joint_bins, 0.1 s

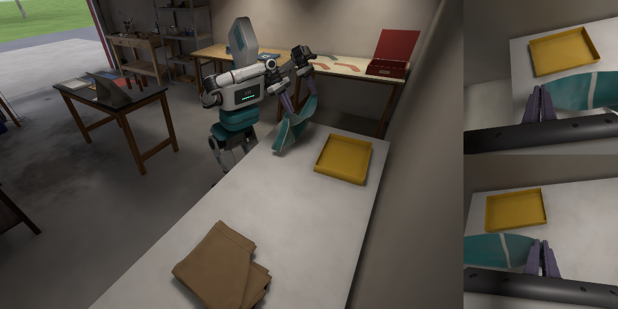R joints 127 18 -92 90 -80 80 -113, 513 11 310, 50 19 -85, 16 -98 -13, 7. L joints 153 57 -113 118 -78 96 73, 426 298 310, 49 20 -85, 33 -94 -3, 4. Torso joints 262. Base. Camera 1270 -822 872, -68 41 -61, 55 84 -5

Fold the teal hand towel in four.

128 128 128 128 128 128 128 0 128 128 128 128 128 128 128 0 128 128 128 128
